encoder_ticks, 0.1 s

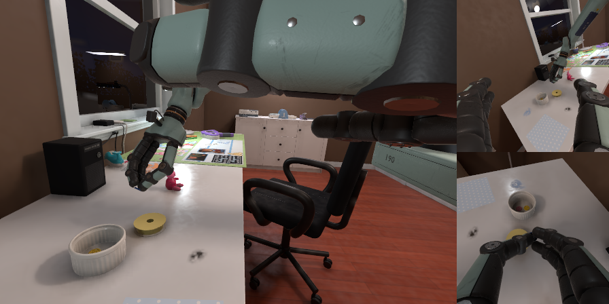R joints -6 67 -22 64 38 55 -30, 808 -94 102, 26 57 -78, 91 -41 0, 0, tips 0 -10 176, 15 8 177, -15 8 177. L joints 41 27 8 143 -48 -80 88, 544 227 312, 80 -59 -7, -59 -76 -28, 152, tips 0 92 177, 15 -91 178, -15 -91 178. Torso joints 534. Camera 582 371 309, 4 -97 -25, -100 -6 5
1978,2811,1801,2778,2485,2671,1709,0,0,-10,176,15,8,177,-15,8,177,2519,2359,2137,3676,1499,1138,3053,152,0,92,177,15,-91,178,-15,-91,178,534

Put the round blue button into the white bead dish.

1964,2807,1797,2794,2500,2647,1732,0,0,-3,173,15,3,175,-15,3,175,2520,2359,2137,3676,1498,1138,3054,152,0,92,177,15,-91,178,-15,-91,178,534
